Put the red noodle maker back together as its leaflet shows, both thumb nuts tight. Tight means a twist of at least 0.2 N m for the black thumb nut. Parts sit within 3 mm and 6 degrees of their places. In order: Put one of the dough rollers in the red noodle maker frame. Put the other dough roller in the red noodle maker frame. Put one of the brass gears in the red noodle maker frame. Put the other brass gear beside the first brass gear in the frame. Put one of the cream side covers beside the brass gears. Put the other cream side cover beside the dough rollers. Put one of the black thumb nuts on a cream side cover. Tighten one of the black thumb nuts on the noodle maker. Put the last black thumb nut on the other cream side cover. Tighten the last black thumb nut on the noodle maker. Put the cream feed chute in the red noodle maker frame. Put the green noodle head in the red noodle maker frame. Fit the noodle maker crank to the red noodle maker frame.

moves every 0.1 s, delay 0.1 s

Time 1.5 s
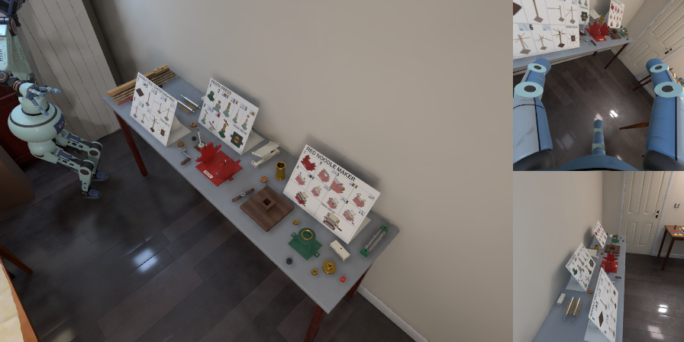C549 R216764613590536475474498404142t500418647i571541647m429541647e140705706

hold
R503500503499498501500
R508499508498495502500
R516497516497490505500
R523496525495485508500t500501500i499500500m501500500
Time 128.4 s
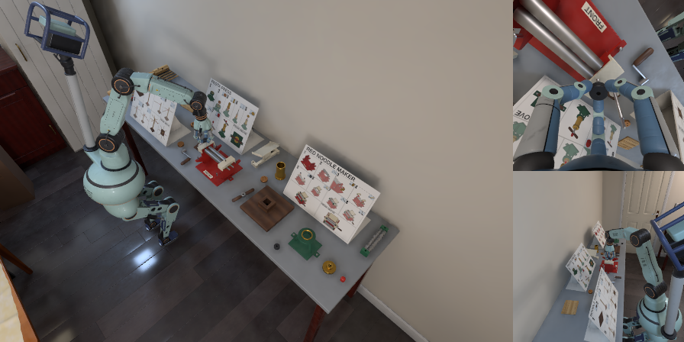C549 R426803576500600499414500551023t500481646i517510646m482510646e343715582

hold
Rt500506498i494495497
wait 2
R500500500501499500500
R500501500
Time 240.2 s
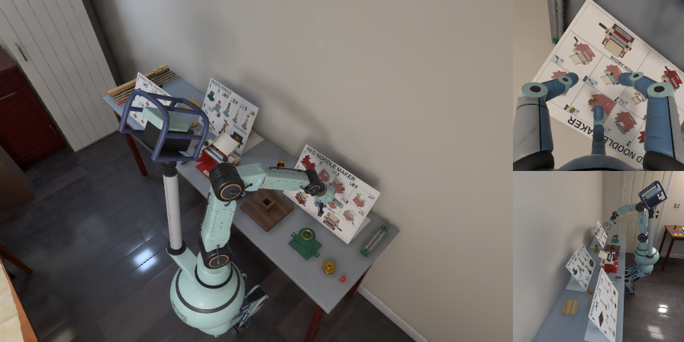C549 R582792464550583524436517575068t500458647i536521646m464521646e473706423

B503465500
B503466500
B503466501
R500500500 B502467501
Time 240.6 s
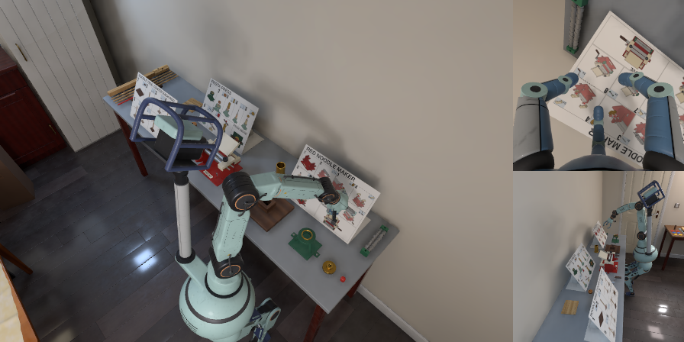C549 R593792454550583524436517575068t500458647i536521646m464521646e485706413

B502470500
B502472500
B502474500
B502475500
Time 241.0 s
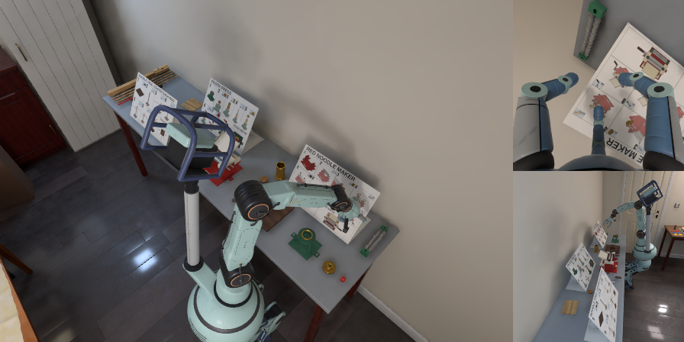C549 R603792446550583524435517574068t500458647i536521646m464521646e495706404

B502477500
B502479500
B502482500
B502484500
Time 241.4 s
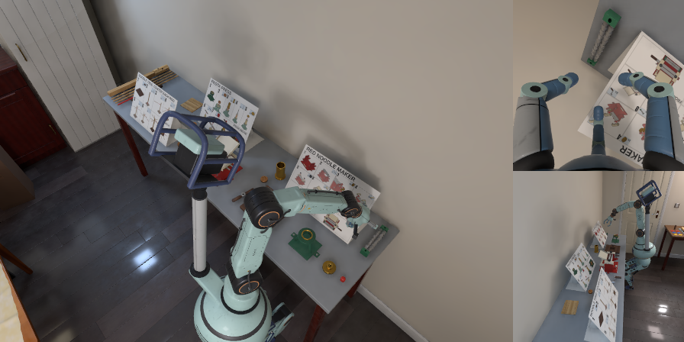C549 R611792439550583524435517574068t500458647i536521646m464521646e503706397

B501486501
B501489501
B501491500
B500493500
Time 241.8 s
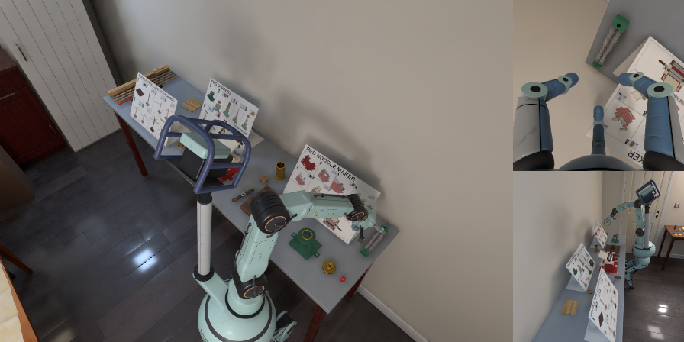C549 R615792436550583524435517574068t500458647i536521646m464521646e508706393

B500496500
hold
hold
hold
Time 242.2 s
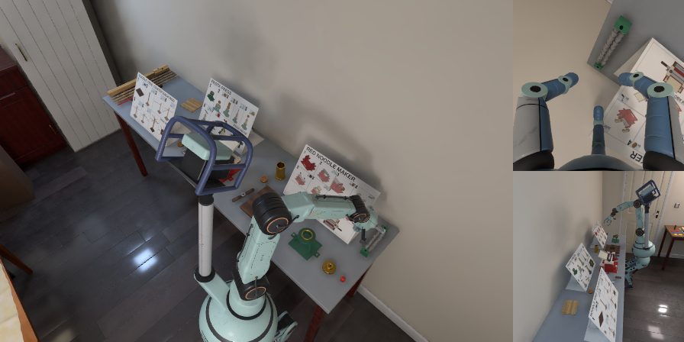C549 R616792435550583524435517574068t500458647i536521646m464521646e510706392

hold
hold
R502496502500500501500
R505492503499500503500
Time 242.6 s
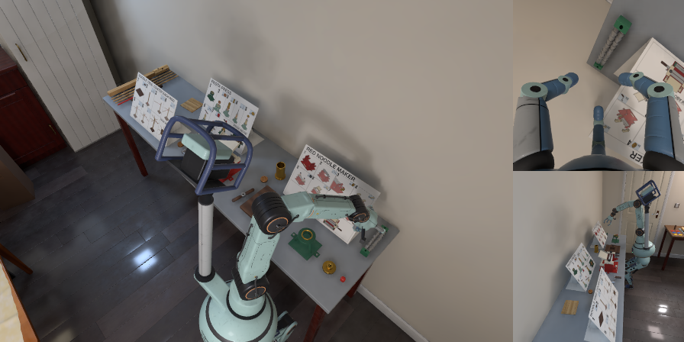C549 R616792435549584524435517574068t500458647i536521646m464521646e509706392

R511492506498499507500
R516494509498499510500
R519501511497499514500
R521510512496498517500
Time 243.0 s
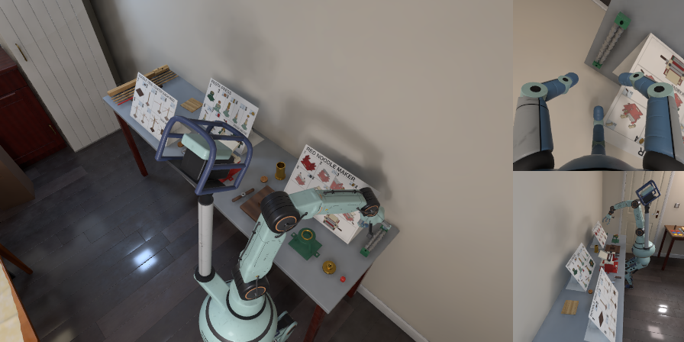C549 R622790439535591521432509573068t500458647i536521646m464521646e521710396

R521521511495498518500
R520531511495498518500
R515538509496498517500
R512544507497498517500
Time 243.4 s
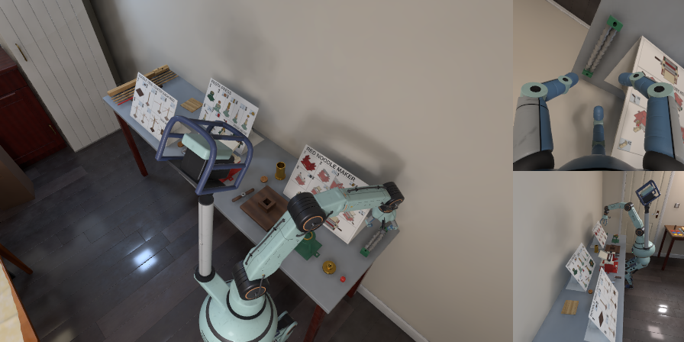C549 R629800443512598516429497571068t500458647i536521646m464521646e538720401

R509544505497498514500
R505541503498498510500
R502534502499499507500
R501524501499500504500
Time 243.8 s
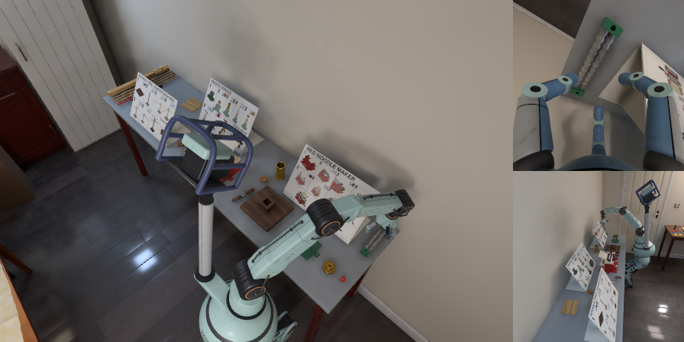C549 R631819445492599512429486569068t500458647i536521646m464521646e556736407

R500516500499500502500
R500510500500500501500
hold
hold
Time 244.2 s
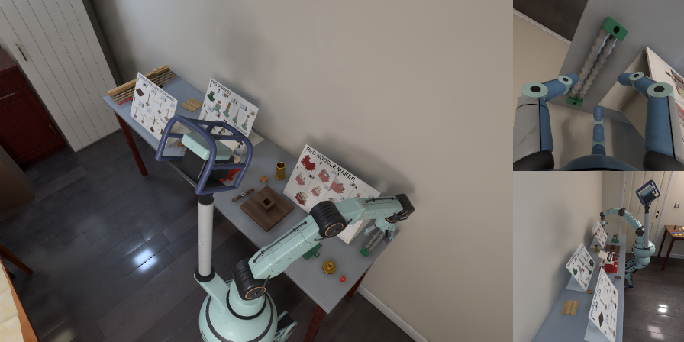C549 R631825445489599511429484569068t500458647i536521646m464521646e560741408

hold
R500504500
R500509500
R500515500
R500519499
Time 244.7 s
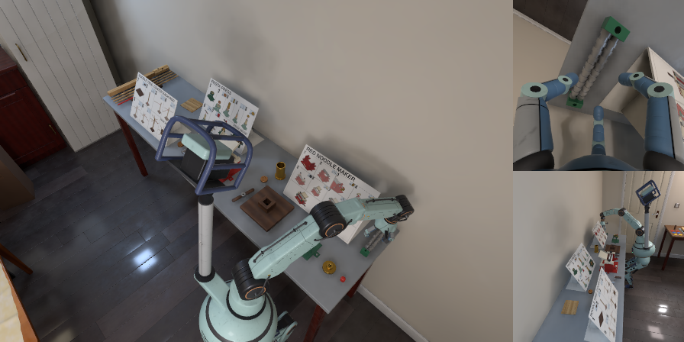C549 R631827445489599511429484569068t500458647i536521646m464521646e560742408

R500523499
R501524500
R500520500
R500515500
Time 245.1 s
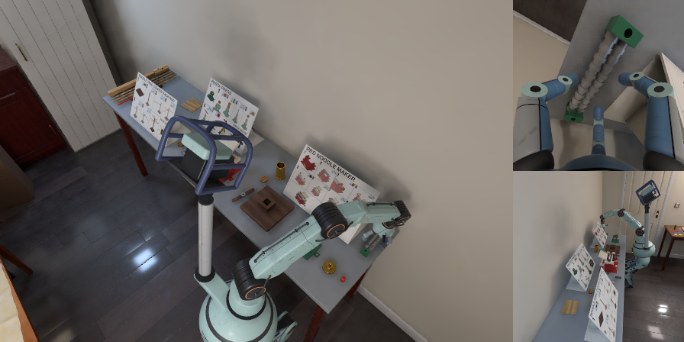C549 R632838445489599511429484569068t500458647i536521646m464521646e562745409

R500509500
R500505500
hold
hold
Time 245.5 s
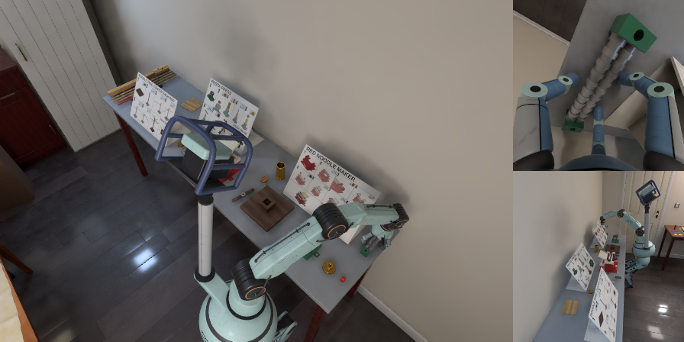C549 R632841444489599511429485569067t500459646i536521646m464521646e563746409

R499502500
R499500500t500498500
Rt500511500i490494500m510494500
R500500500
Rt500512500i490494500m510494500
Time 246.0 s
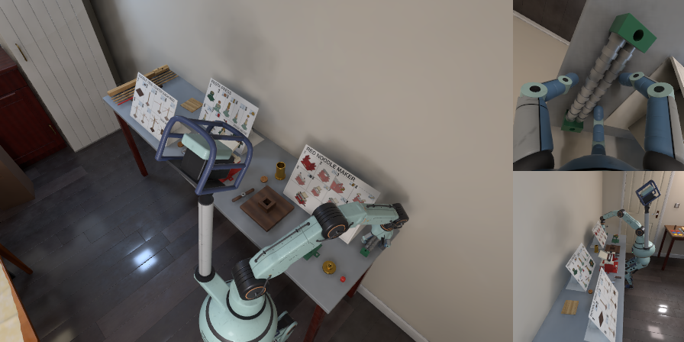C549 R632840444489599511429485569065t500459646i535520646m465520646e563746409

Rt500512500i490494500m510494500
Rt500499500i490494500m510494500
Rt500502499i497498499m503498499
Rt500506497i496497497m504496497
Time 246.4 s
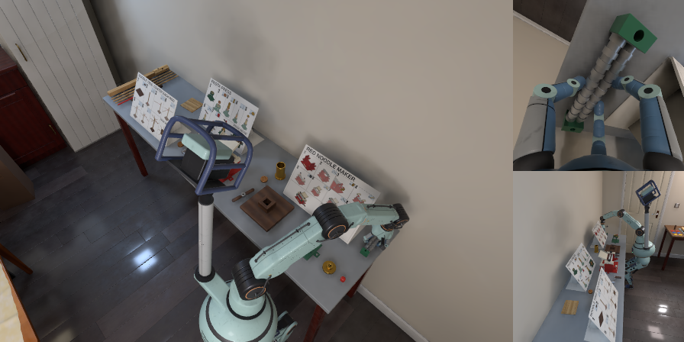C549 R632840444489599511429484569042t500470648i524515647m476515647e563746409

Rt500512496i492494495m508494495
Rt500514495i489493494m511492494
Rt500513496
Rt500513496i491492496
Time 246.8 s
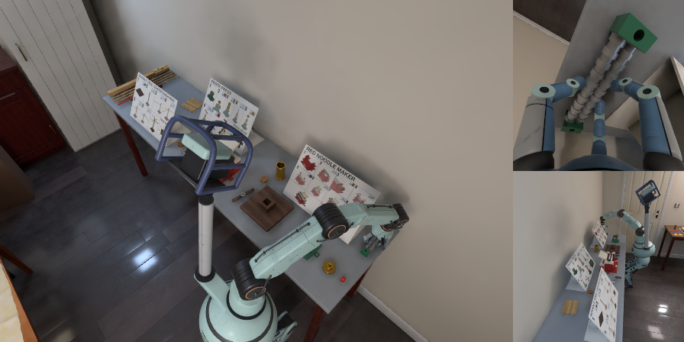C549 R632841444489599511429484569037t500470646i520514645m480514645e563746409

Ri494492497m507492497
Ri496492498m506492497
Ri495493497
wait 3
R500498500
hold
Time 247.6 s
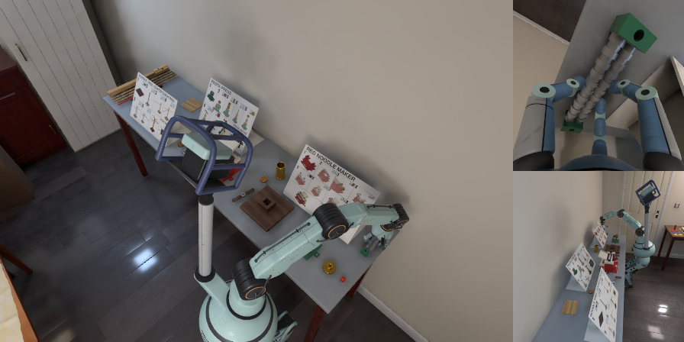C549 R632841445489599511429484569033t500470647i516514644m483514644e563746409

hold
R500495500
R499491499
R496484496499502500500
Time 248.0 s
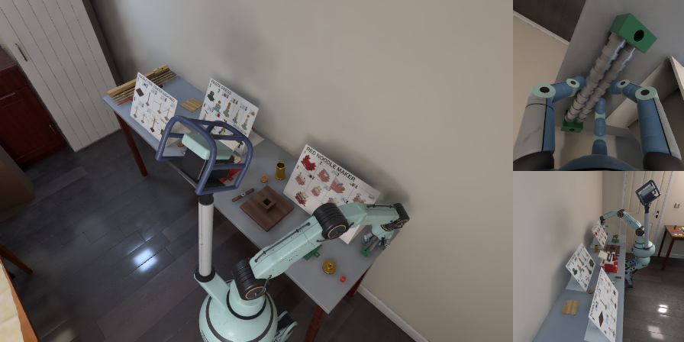C549 R632840445489599511429484569033t500470647i516514644m483514644e563746409

R491477493499505500500
R484468490498509500500
R477463486496513500500
R468463484495518499500
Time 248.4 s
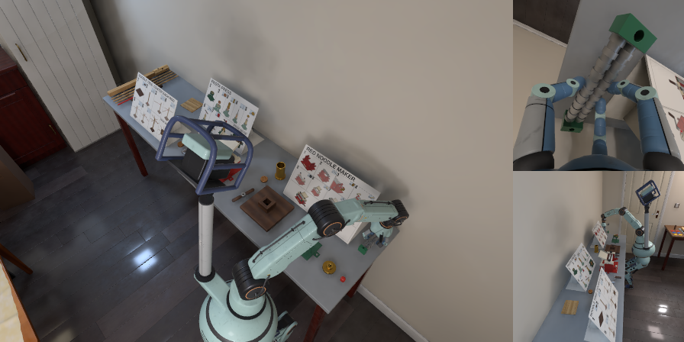C549 R627829441490599510437486576033t500469647i516514644m484513644e558738407

R460465484495522499500
R455466487495525498500
R453469491495526497500
R452473495496526497500
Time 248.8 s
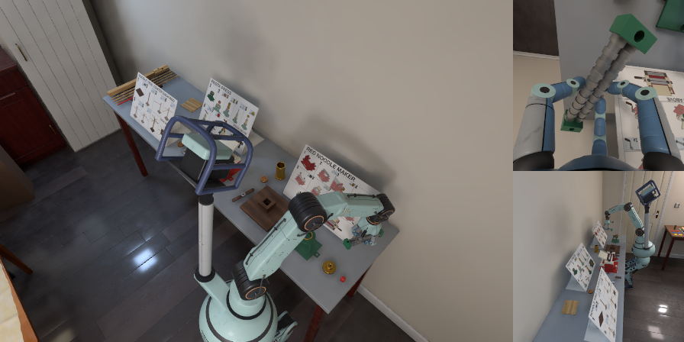C549 R609814435496600506466493594032t500470647i516514644m484513644e539721402

R453477499497525497500
R455479503499524496500
R455481506500523495500
R453482509502522494500
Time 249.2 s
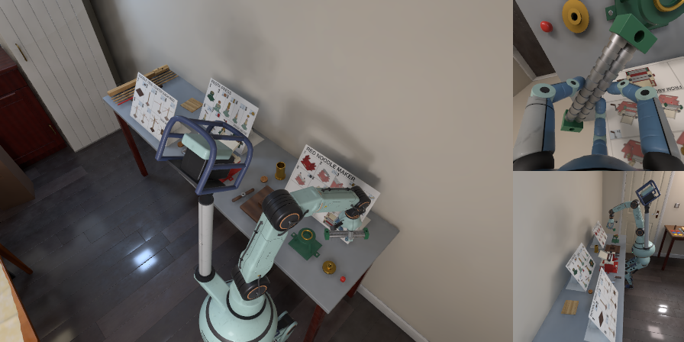C549 R589805435504600503503497600032t500470647i516514644m484514644e518709397

R454483513504521494500
R453483518507521495500
R453483522510521495500
R454483527512520496500
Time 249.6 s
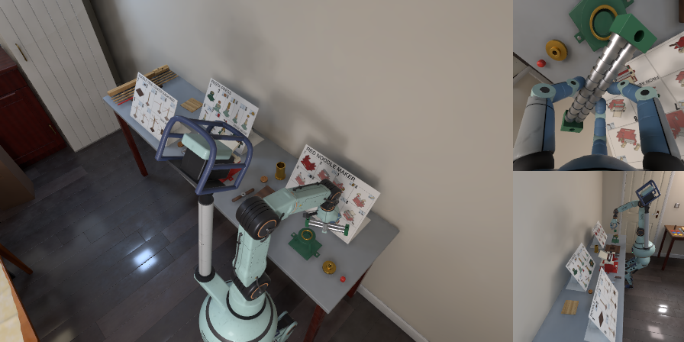C549 R569798441515599508534487593032t500470647i516514644m484514644e499704386

R456482532514518498500
R461480537516516500500
R467479539516514501500
R472480539515511502500
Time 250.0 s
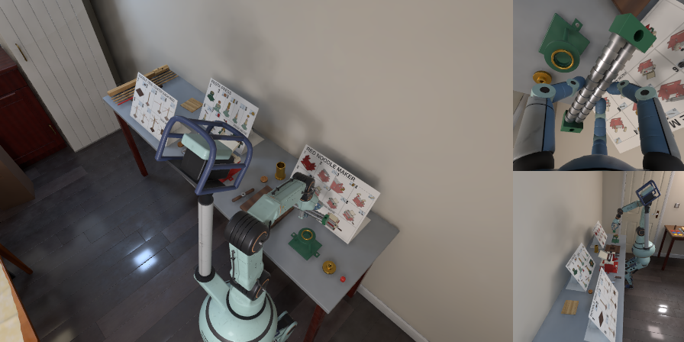C549 R549789458523594526559466573032t500470647i515514644m484513644e491704371

R479483534513507503500
R487486527509505502500
R493490517506503502500
R497495509
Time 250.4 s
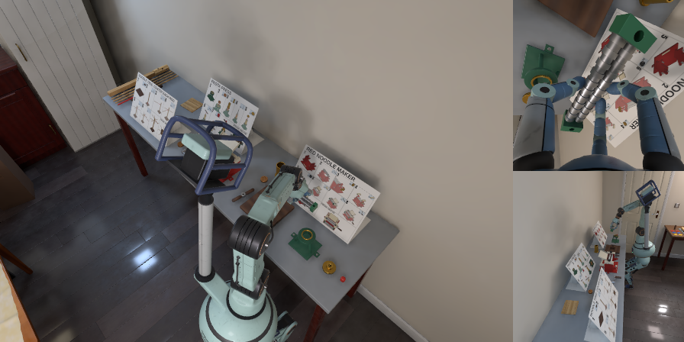C549 R543784469524591535566458563032t500470647i515513644m484513644e494704370

R499497503
hold
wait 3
R500499500
hold
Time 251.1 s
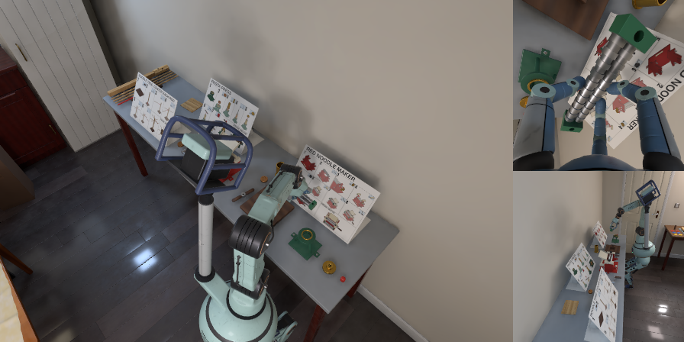C549 R542783471523590537566458562032t500469647i515513644m484513644e494704370

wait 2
B500501500
B500502500
B499505500
B498507500
R499499500 B498510500
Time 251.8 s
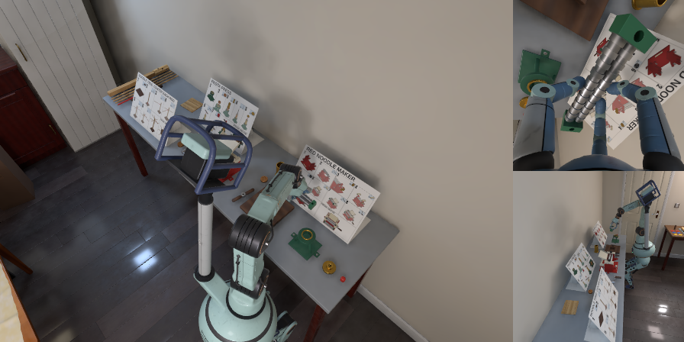C549 R542783471523590537566458562032t500469647i515513644m484513644e493704371

B498512500
B497515499
B497517499
B496519500
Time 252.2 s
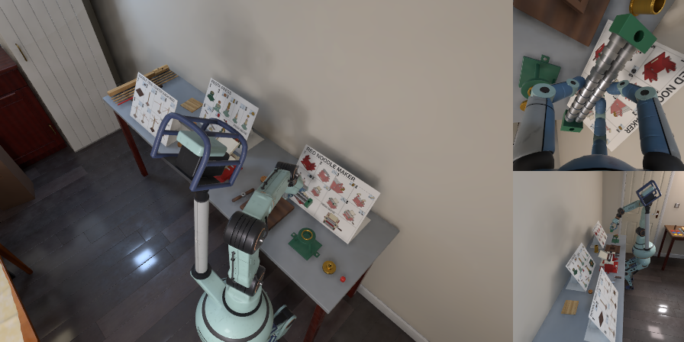C549 R537783475523590537566458562032t500469647i515513644m484513644e487704375

B496520500
B496523499
B495525499
B494527500
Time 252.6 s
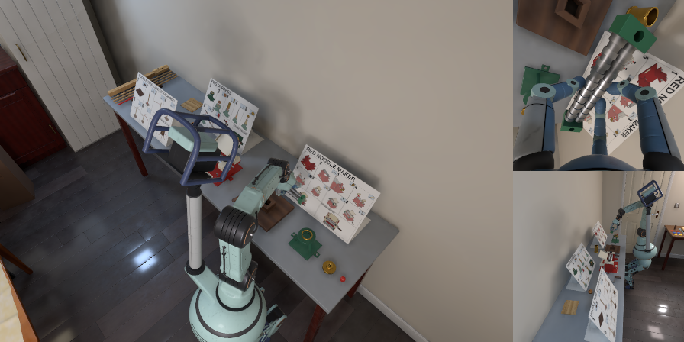C549 R530783479523590537566458562032t500469647i515513644m484513644e481704379

B494529500
B495530499
B494532499
B493534499
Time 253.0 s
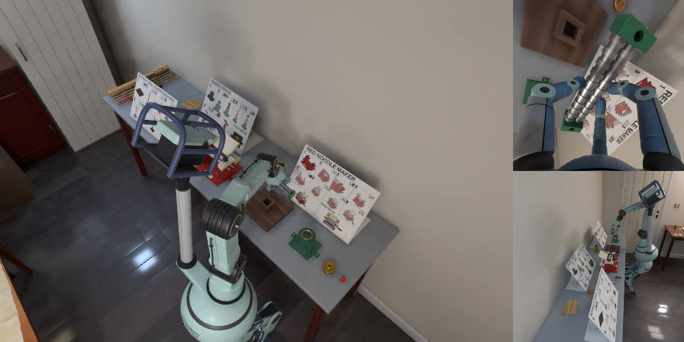C549 R520783486523590537566458562032t500469647i515513644m484513644e471704387

B493535499
B493536499
B493537499
B493538499
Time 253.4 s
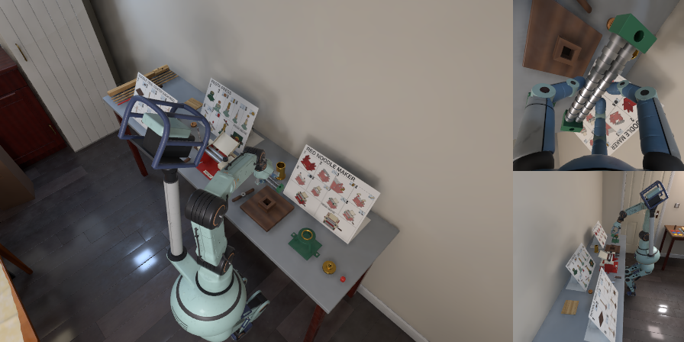C549 R507783495523590537567458561032t500469647i515513644m484513644e458704395

B493538499
B492539499
B492539500
B492539500
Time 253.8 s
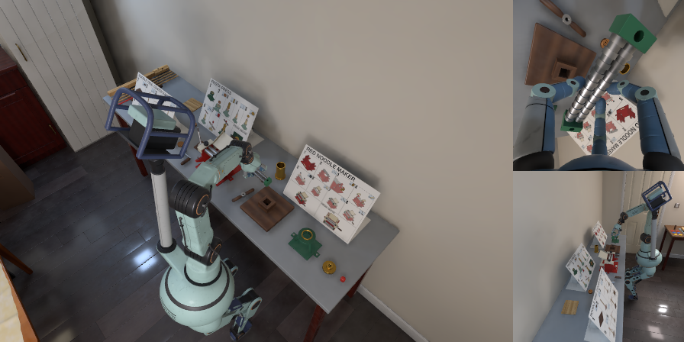C549 R493783505523590537567458561032t500469647i515513644m484513644e444704405

B493539499
B493540499
B492540499
B492539499
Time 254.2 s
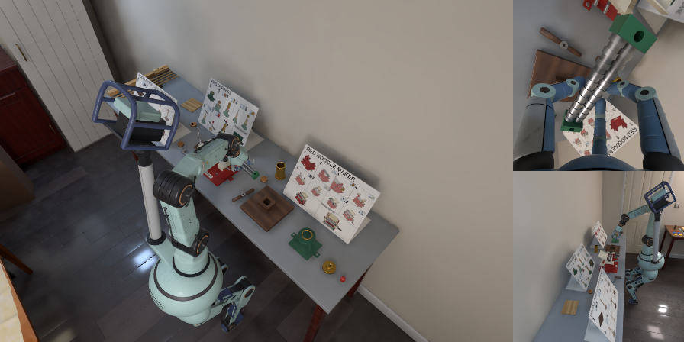C549 R479783515523590537567458561032t500469647i515513644m484513644e429704416

B493538499
B493538499
B493538499
B493537499
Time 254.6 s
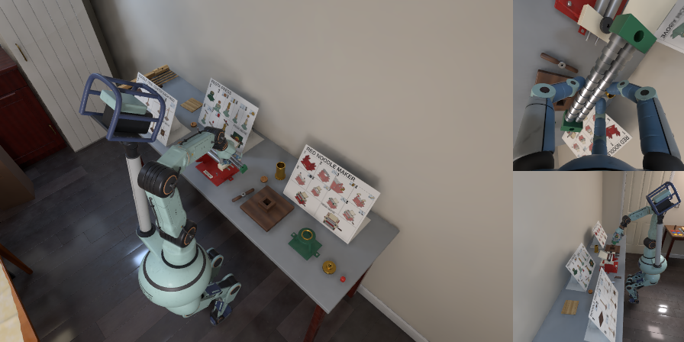C549 R463783526523590537567458561032t500469647i515513644m484513644e411704428

B493535499
B493533499
B494532500
B494531500
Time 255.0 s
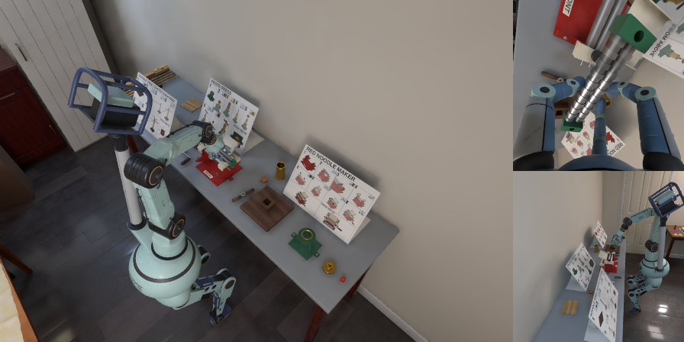C549 R450783535523590537567458561032t500469647i515513644m484513644e399704437

B494529499
B494527499
B495526499
B496524500
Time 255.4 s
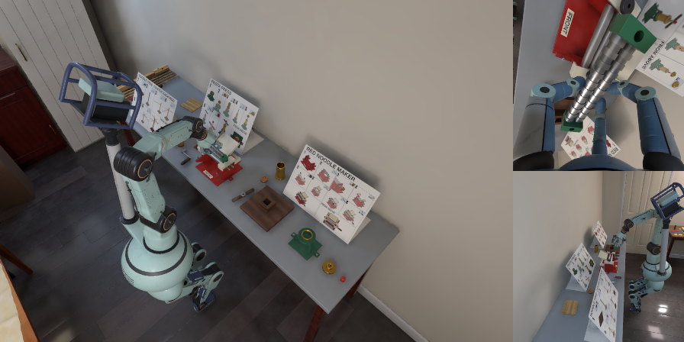C549 R441783542523590537567458561032t500469647i515513644m484513644e390704442

B496522500
B496520499
B496518499
B497515500
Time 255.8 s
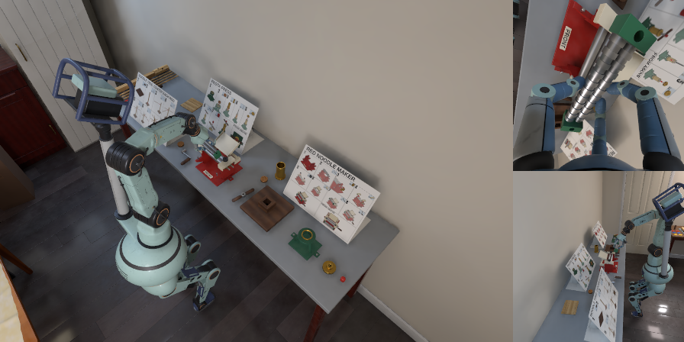C549 R433783548524590537568458560032t500469647i515513644m484513644e382704448

B498513500
B498511500
B498509500
B499506500
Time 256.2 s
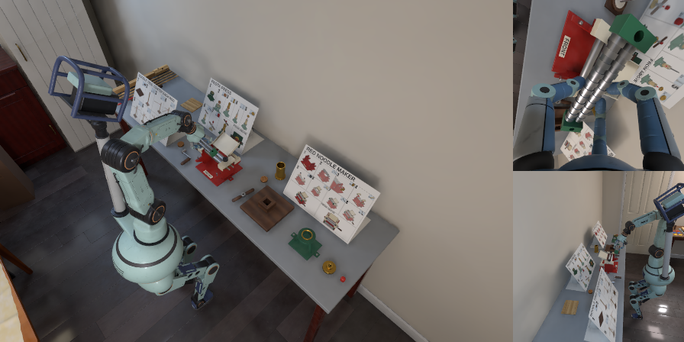C549 R428783551524590537568458560032t500469647i515513644m484513644e377704452

B499504500
hold
hold
hold
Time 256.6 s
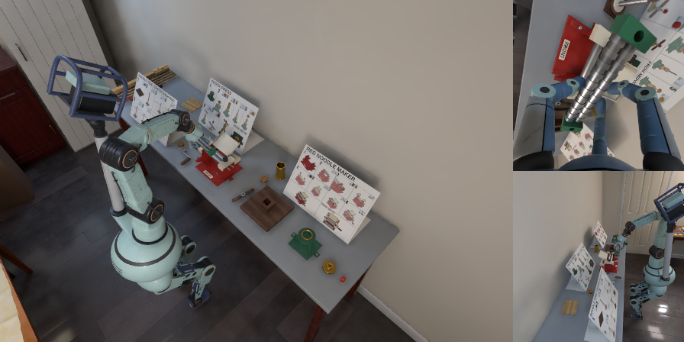C549 R426783552524590537568458560032t500469647i515513644m484513644e376704453

hold
hold
R499500499
R499505498498500501500
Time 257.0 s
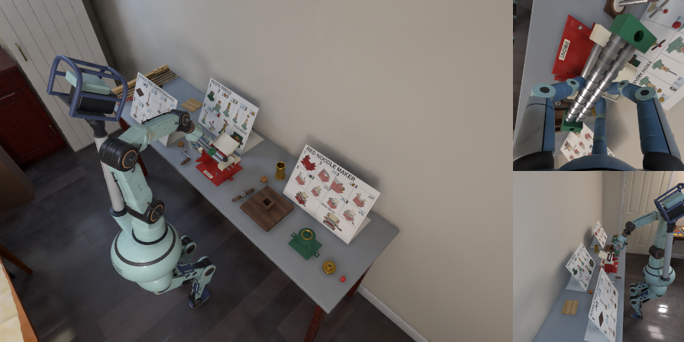C549 R426783552524590537568458560032t500469647i515513644m484513644e376704453

R498512496496500502500
R496524493493500503500
R494533490490499504500
R494539489489499505500
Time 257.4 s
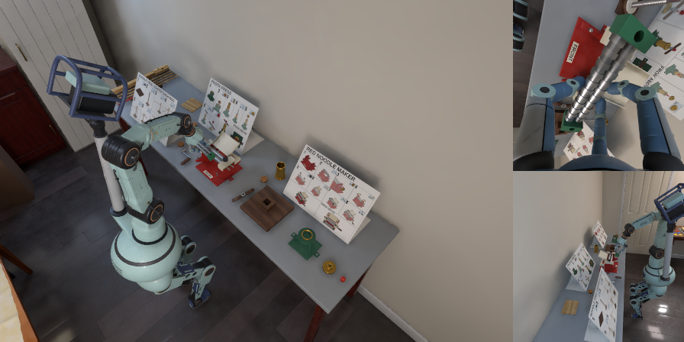C549 R425792549520593529569465564032t500469647i515513644m484513644e377703456

R497539491489500505500
R501536496491500505500
R505529502493499504500
R509520507
